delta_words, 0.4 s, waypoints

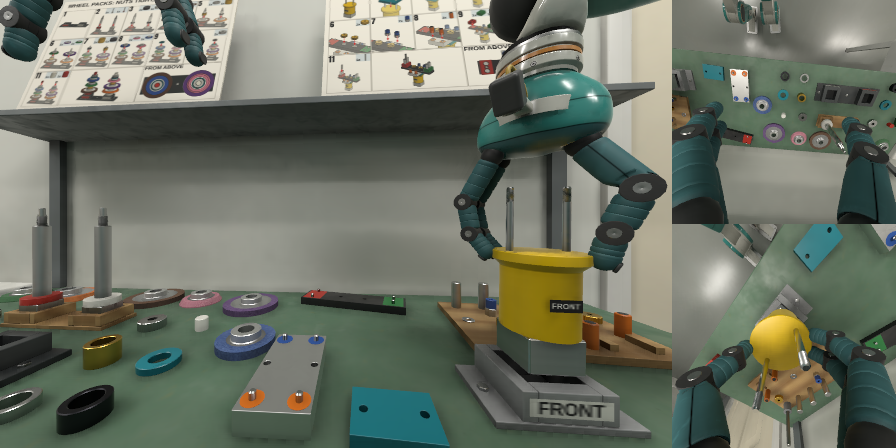R 182 21 207, -1 100 0, -63 -1 77, 59, tips 0 -42 145, 12 34 146, -12 33 146. L -203 -160 195, 0 100 1, -100 0 3, 126, tips 0 75 145, 12 -74 147, -12 -74 147. Base. Head 2 0. Camera 160, 0 0 100, 100 0 0

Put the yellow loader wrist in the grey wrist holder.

R left 1 down 8 away 1 tipaway 0 close 15t500523496i500482496m500482496 L right 0 B500500500
